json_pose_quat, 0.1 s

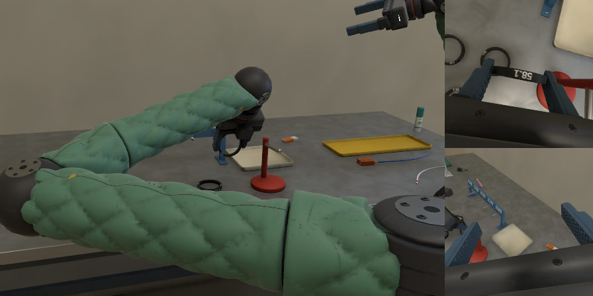R 661 -159 437, 80 53 -30, 60 -71 37, 110. L 732 150 128, 55 -5 -83, -9 -100 0, 66. Camera -185 637 494, 84 -43 -34, -45 -89 2
{"right": {"position": [0.661, -0.159, 0.437], "rotation": [0.056, -0.711, -0.378, -0.590], "gripper": 0.110}, "left": {"position": [0.732, 0.150, 0.128], "rotation": [0.013, 0.956, -0.045, 0.291], "gripper": 0.066}}

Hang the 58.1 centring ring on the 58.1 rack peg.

{"right": {"rotation": [0.055, -0.711, -0.378, -0.591]}, "left": {"position": [0.779, 0.169, 0.115], "rotation": [0.018, 0.954, -0.056, 0.295], "gripper": 0.056}}
